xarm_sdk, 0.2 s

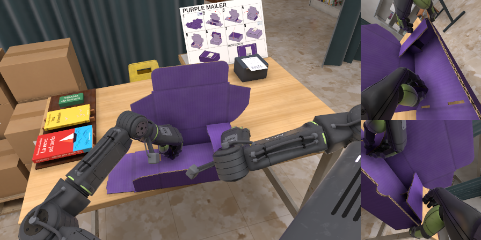R 455 57 881, 31 -41 -86, 95 12 28, 72, tips 16 3 124, 12 92 124, 1 89 125, -12 82 122, -27 84 109. L 508 267 825, 20 11 -97, -44 90 1, 0, tips 14 -41 124, 24 -56 125, 4 -51 124, -12 -49 120, -26 -50 108. Base. Camera -73 186 1461, 76 5 -64, 1 -100 -6
right.set_servo_cartesian([455.1, 56.6, 880.7, 161.6, 25.5, 89.2])
right.set_gripper_position(640)
right.move_thumb(15.8, 3.1, 124.2)
right.move_index(11.7, 91.8, 123.6)
right.move_middle(1.4, 89.0, 125.0)
right.move_ring(-12.4, 82.3, 121.9)
right.move_little(-27.4, 84.2, 109.4)
left.set_servo_cartesian([508.1, 266.6, 825.1, 179.2, 13.1, -154.2])
left.set_gripper_position(0)
left.move_thumb(14.5, -40.8, 123.8)
left.move_index(23.8, -55.6, 125.5)
left.move_middle(3.9, -50.6, 124.2)
left.move_ring(-12.1, -48.8, 120.1)
left.move_little(-25.6, -49.9, 108.3)
base.move(0.0, 0.0, 0.0)

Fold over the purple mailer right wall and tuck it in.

right.set_servo_cartesian([453.5, 67.4, 867.1, 165.6, 25.4, 94.8])
right.set_gripper_position(507)
right.move_thumb(14.7, 5.7, 124.3)
right.move_index(20.6, 86.9, 124.9)
right.move_middle(3.9, 86.8, 125.4)
right.move_ring(-12.4, 82.1, 121.9)
left.set_servo_cartesian([504.5, 261.3, 819.1, 178.8, 11.6, -155.3])
left.move_thumb(18.9, -72.1, 108.6)
left.move_index(19.9, -38.1, 117.7)
left.move_middle(4.5, -44.0, 121.1)
left.move_ring(-12.0, -48.7, 120.0)
left.move_little(-27.1, -50.3, 108.5)
